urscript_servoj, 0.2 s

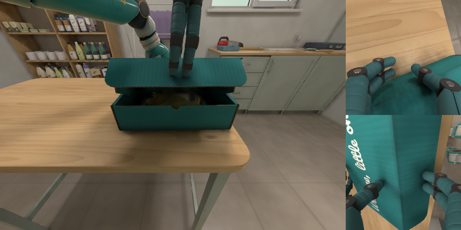R joints 105 44 -79 101 -86 79 79, 458 -12 173, 11 11 -99, -99 -1 -11, 66, tips 0 -42 145, 12 40 146, -12 42 146. L joints 89 27 -72 48 -90 56 -70, 676 14 62, 30 -36 -89, -34 -91 25, 26, tips 0 22 145, 12 -21 147, -12 -21 147. Torso joints 470. Base. Head 0 34. Camera 196 0 218, 82 0 -57, 0 -100 0
servoj([1.8399, 0.7621, -1.3718, 1.7604, -1.4925, 1.3727, 1.3773]) # right
rq_move(122) # right
set_thumb([0.000, -0.042, 0.145]) # right
set_index([0.012, 0.040, 0.146]) # right
set_middle([-0.012, 0.042, 0.146]) # right
servoj([1.5592, 0.4696, -1.2529, 0.8434, -1.5764, 0.9833, -1.2254]) # left
rq_move(203) # left
set_thumb([0.000, 0.022, 0.145]) # left
set_index([0.012, -0.021, 0.147]) # left
set_middle([-0.012, -0.021, 0.147]) # left
set_torso([0.470])
set_base([0.000, 0.000, 0.0000])
set_head([-0.0014, 0.6018])

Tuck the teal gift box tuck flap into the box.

servoj([1.8415, 0.7723, -1.3903, 1.8197, -1.5741, 1.3421, 1.4347]) # right
rq_move(121) # right
set_index([0.012, 0.040, 0.147]) # right
servoj([1.5597, 0.4694, -1.2526, 0.8424, -1.5760, 0.9837, -1.2261]) # left
rq_move(202) # left
set_thumb([0.000, 0.022, 0.146]) # left
